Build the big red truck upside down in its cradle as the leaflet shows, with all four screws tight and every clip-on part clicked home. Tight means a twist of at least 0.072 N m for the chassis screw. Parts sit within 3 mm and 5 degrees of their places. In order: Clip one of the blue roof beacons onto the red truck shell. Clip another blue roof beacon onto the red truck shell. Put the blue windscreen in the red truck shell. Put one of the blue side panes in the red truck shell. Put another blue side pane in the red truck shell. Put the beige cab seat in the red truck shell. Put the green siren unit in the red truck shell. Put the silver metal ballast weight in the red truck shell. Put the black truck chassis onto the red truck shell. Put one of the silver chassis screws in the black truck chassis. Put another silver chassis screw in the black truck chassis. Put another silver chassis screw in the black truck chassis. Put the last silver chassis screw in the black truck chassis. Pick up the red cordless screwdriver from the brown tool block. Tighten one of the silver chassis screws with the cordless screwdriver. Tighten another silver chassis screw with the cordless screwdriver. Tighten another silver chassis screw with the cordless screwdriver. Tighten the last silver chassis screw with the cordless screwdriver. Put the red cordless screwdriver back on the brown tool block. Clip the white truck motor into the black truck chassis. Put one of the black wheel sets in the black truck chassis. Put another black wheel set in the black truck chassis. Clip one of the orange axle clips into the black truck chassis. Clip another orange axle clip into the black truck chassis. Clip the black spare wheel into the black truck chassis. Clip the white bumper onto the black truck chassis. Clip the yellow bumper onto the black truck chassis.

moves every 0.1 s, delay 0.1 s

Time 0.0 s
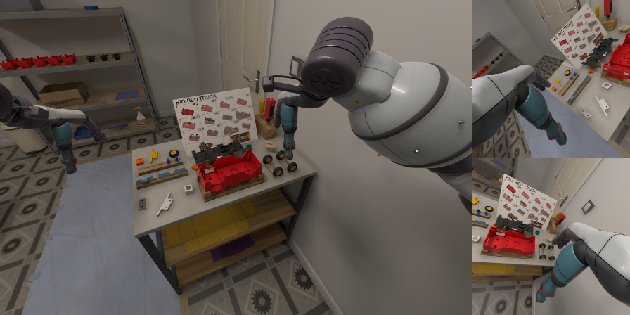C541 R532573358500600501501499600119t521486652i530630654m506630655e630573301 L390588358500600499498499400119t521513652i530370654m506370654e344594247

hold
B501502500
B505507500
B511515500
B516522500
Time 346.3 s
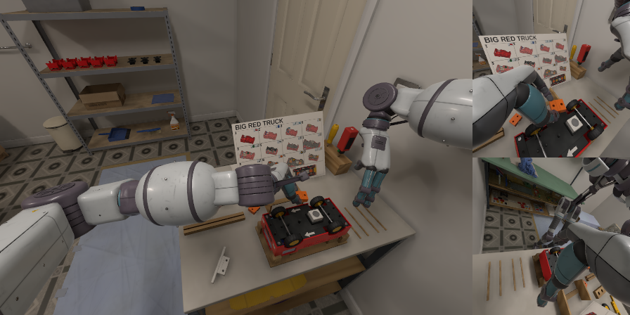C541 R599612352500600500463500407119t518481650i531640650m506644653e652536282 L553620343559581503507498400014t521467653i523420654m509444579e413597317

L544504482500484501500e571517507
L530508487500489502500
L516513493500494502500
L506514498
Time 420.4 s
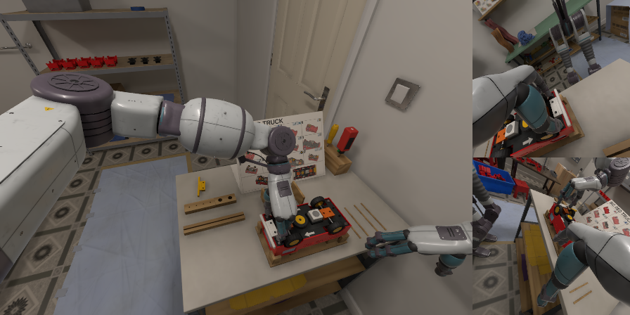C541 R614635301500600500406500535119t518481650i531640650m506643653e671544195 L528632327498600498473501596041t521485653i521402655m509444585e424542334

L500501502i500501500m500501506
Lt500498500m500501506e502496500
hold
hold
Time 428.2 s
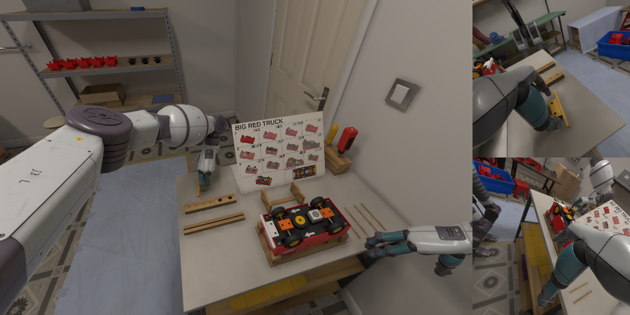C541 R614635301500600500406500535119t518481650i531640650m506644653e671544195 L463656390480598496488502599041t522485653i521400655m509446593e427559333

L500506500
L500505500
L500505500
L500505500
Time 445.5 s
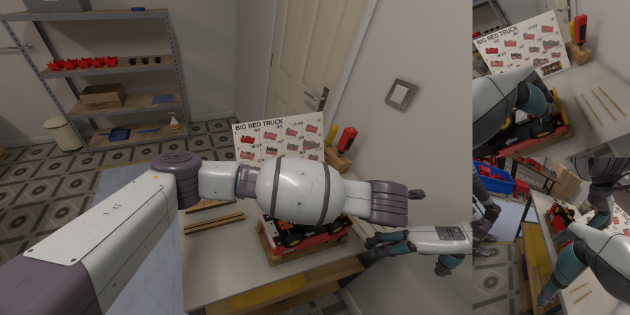C541 R614635301500600500406500535119t518481650i531640650m506643653e671544196 L585633340525597505528498404000t521451654i525435655m509446592e465583328

hold
L500504501
L500504507t500496499i500502499
L500504514t500494499i501504499
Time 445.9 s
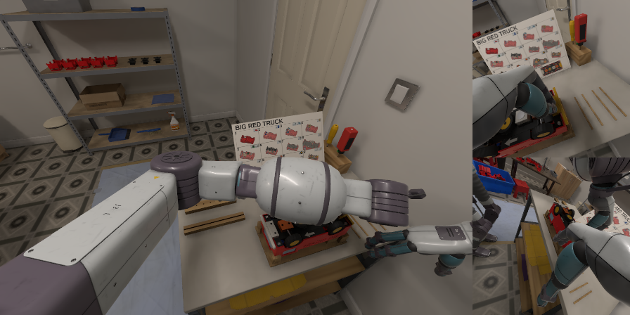C541 R614635302500600500406500535119t518481650i531640650m506644653e671544196 L585633341524597505528498404000t521452654i525435655m509446592e465583328

L500504515t500494499i500502500m500500499
Lt501494499i500498501
Lt502484495i502512496m500500498
Lm500500496
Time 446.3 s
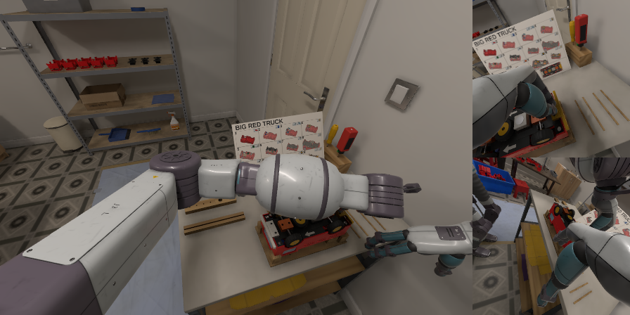C541 R614635302500600500406500535119t518481650i531640650m506644653e671544196 L585633344524597504528497404000t520455655i525436655m509446591e465582328

hold
Lt502484495m500500496
Lm500500496
Lt502485495i501508497m500500496
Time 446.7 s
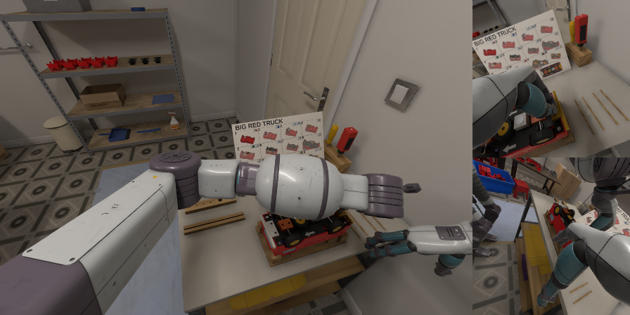C541 R614635302500600500406500535119t518481650i531640650m506644653e671544196 L585633344524597504528497404000t520454655i526440654m509445587e465582328

L500505504i502508497m500500496
L500508504i502507497m500500496
L500510503t502485495m500500496
L499511503i501506497
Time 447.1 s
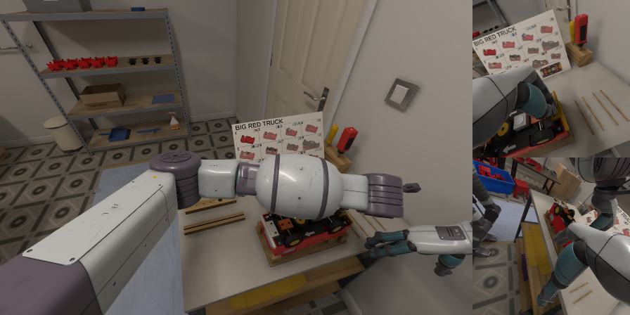C541 R614635302500600500406500535119t518481650i531640650m506644653e672544196 L585633344524597504528497404000t520455654i527440654m509445582e465583328

L499511504m500499498
L500512504i501506497m500499498
Lt501487495m500499499
L500513505t501487496
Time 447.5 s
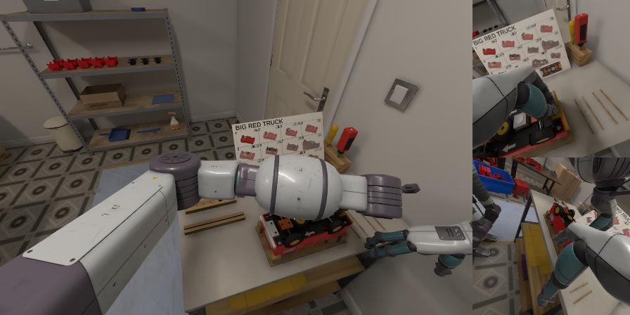C541 R614635302500600500406500535119t518481650i531640650m506644653e672544196 L585633344525597504528497404000t520454654i528439653m509444579e465583328

hold
Li500505498
Lt501487496
hold
Lt501488496
L501502503500500500500t501489496i501504498
L500502504501500501500t500502499i499491502m500501504
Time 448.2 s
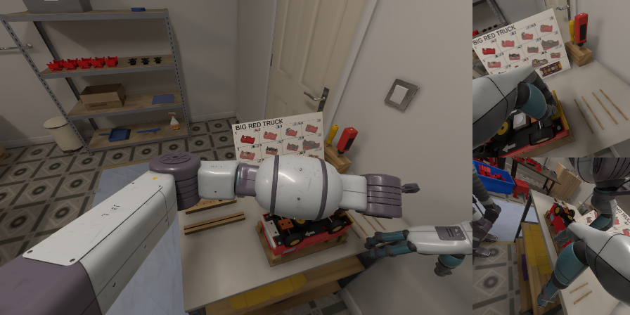C541 R614635302500600500406500535119t518481650i531640650m506644653e672544196 L585633344525597503528496404000t520454653i528439653m509444579e465584328

L500500505t500523501i497471504m500500507
L499493503502499501500t501528500i495460503m500503511
L499486501t501529499i497470500m500501510
L499481499t500514499i496482498m500500507e501488504
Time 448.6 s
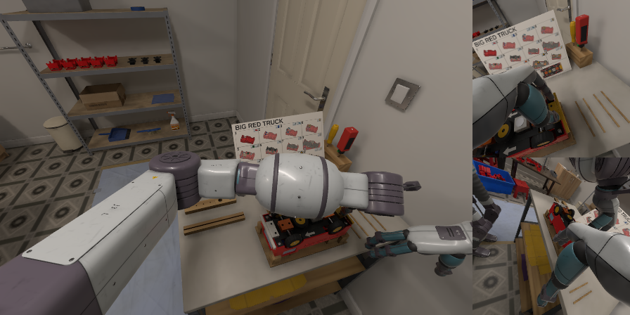C541 R614635301500600500406500535119t518481650i531640650m506644653e671544195 L585630345524597505529497404034t520480654i524404656m509447589e465582328

L497480497500500502500t500504499i498495498
L494478494499500504500i498499499e502483505
L492478491498501506500t501498500e503473508
L488477488498501507500e503464510
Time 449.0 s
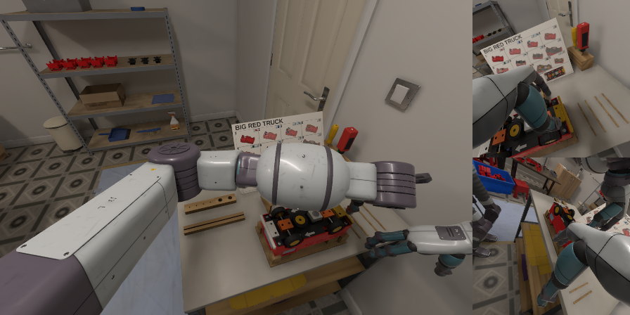C541 R614635301500600500406500535119t518481650i531640650m506644653e671544195 L582621343520598504528498404041t521484653i522400654m509446592e465574330

L485478485498500509500i500501500e504457510
L482477483497500510500e505457508
L482480484497500511500t500499500e505457506
L484488485497500510500i500501500e505465504
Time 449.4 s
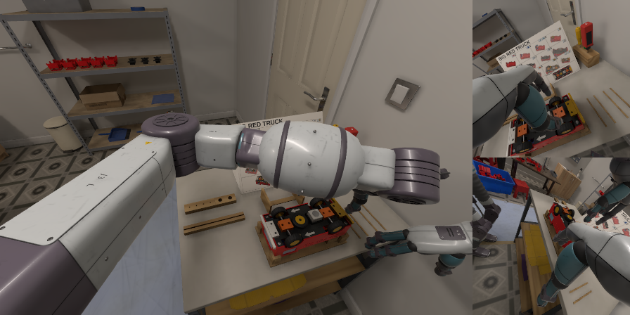C541 R614635302500600500406500535119t518481650i531640650m506643653e671544195 L575612336507600501528499404040t521483653i522401654m509446593e466557334

L488494489497500508500e505478502
L493499494498500505500
hold
L499501500
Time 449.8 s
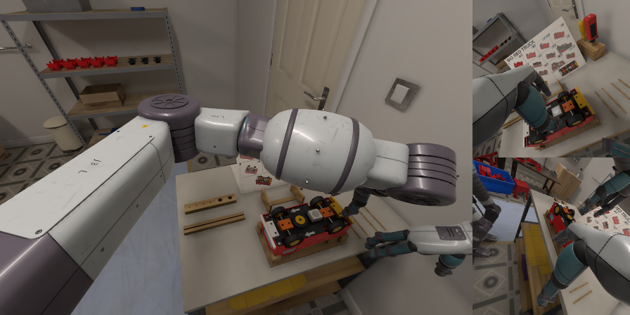C541 R614635301500600500406500535119t518481650i531640650m506644653e671544195 L571611333500600499529500404039t521483653i522401654m509446593e467551334

hold
hold
hold
hold
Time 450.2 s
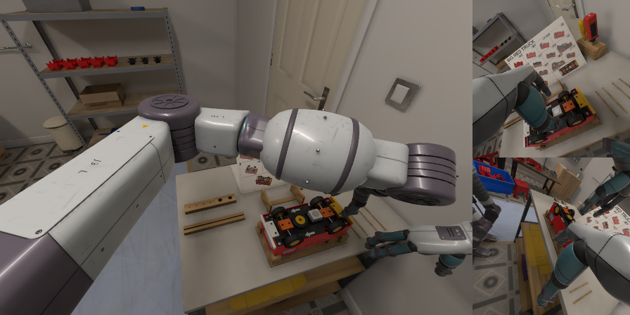C541 R614635301500600500406500535119t518481650i531640650m506644653e671544195 L571611333500600499529499404039t521483653i522401654m509446593e467551334

hold
hold
hold
hold
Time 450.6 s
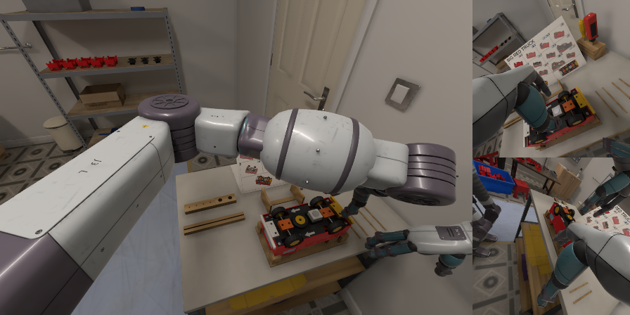C541 R614635301500600500406500535119t518481650i531640650m506644653e671544195 L571611333500600499529499404039t521483653i522401654m509446593e467551334

done
